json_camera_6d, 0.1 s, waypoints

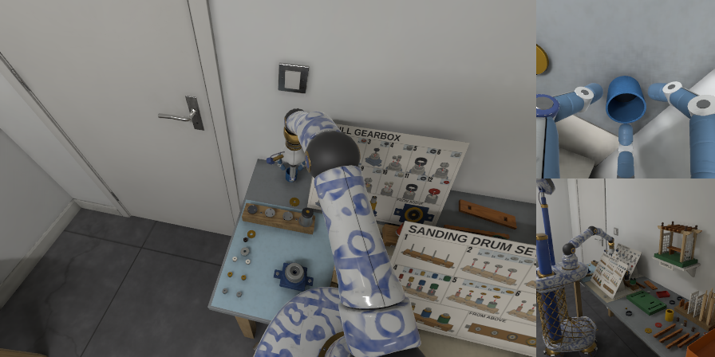R 89 -27 971, 2 57 82, 5 -82 57, 56, tips 0 -36 146, 31 18 147, -31 18 147. Base. Camera 780, 0 -63 -78
{"arm": {"position": [0.089, -0.027, 0.971], "rotation": [-0.999, -0.032, 0.045, 0.051, -0.822, 0.567], "gripper": 0.056, "thumb": [0.000, -0.036, 0.146], "index": [0.031, 0.018, 0.147], "middle": [-0.031, 0.018, 0.147]}, "base": [0.000, 0.000, 0.000]}

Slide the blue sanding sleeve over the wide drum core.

{"arm": {"position": [0.089, -0.022, 0.977], "rotation": [-0.999, -0.033, 0.043, 0.051, -0.826, 0.562], "gripper": 0.057, "thumb": [0.000, -0.036, 0.146], "index": [0.031, 0.018, 0.147], "middle": [-0.032, 0.019, 0.147]}, "base": [0.000, 0.001, 0.000]}
